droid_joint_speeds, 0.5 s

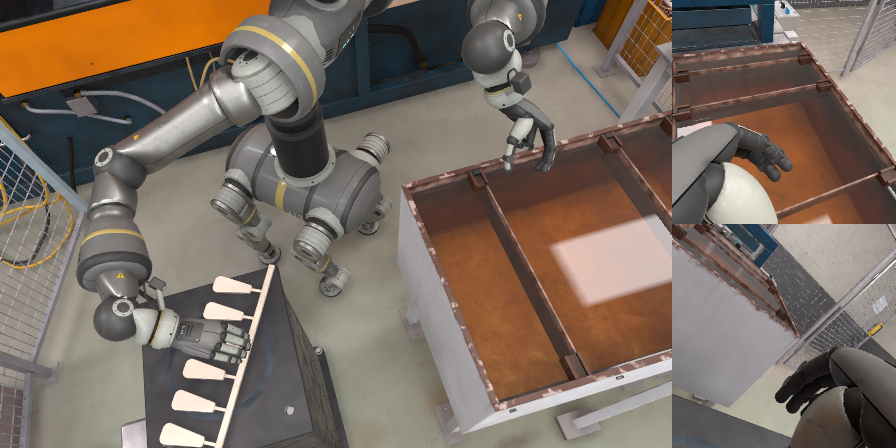R joints -45 46 76 91 -52 70 107, 315 -610 444, 30 13 -95, 87 36 33, 40, tips 13 13 104, 17 66 105, 3 65 105, -11 66 102, -23 67 92. L joints 130 7 -89 93 70 -83 150, 651 -152 624, 24 -64 -73, -69 -64 33, 53, tips 12 -7 105, 20 -72 105, 5 -72 105, -8 -34 55, -18 -33 50. Torso joints 173. Camera 658 -675 1266, -31 39 -87, 86 50 -9

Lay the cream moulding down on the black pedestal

[0.24, -0.19, 0.07, 0.05, 0.35, 0.09, -0.08, 0.50, 0.000, 0.000, 0.000, 0.000, 0.000, 0.000, 0.000, 0.000, 0.000, 0.000, 0.000, 0.000, 0.000, 0.000, 0.000, 0.00, 0.00, 0.00, 0.00, 0.00, 0.00, 0.00, 0.35, 0.000, 0.000, 0.000, 0.000, 0.000, 0.000, 0.000, 0.000, 0.000, 0.000, 0.000, 0.000, 0.000, 0.000, 0.000, 0.000]
